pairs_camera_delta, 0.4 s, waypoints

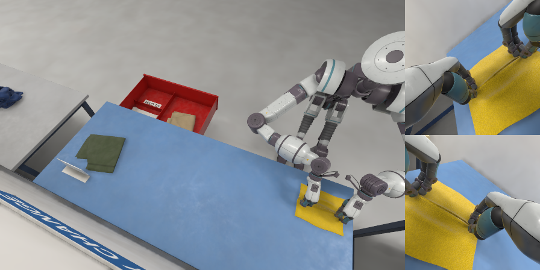R 607 386 1155, -1 60 80, -38 73 -56, 0, tips 23 52 151, 30 70 154, 6 68 153. L 775 449 1111, -3 60 80, 55 -66 52, 0, tips 23 -50 152, 31 -69 154, 5 -68 153. Base. Camera 2011, -2 -54 -84

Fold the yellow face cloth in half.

R: position x=-1 y=-7 z=-12 rotation rx=+0.3 ry=+0.0 rz=+0.0 thumb thumb_x=+1 thumb_y=+19 thumb_z=-8 index index_x=-1 index_y=-17 index_z=-7 middle middle_x=+0 middle_y=-5 middle_z=-3 | L: position x=+0 y=-7 z=-11 rotation rx=+0.2 ry=+0.1 rz=-0.1 thumb thumb_x=+2 thumb_y=-22 thumb_z=-9 index index_x=-1 index_y=+16 index_z=-6 middle middle_x=+1 middle_y=+7 middle_z=-3 | base forward=+0 left=+0 turn_left=+0.0
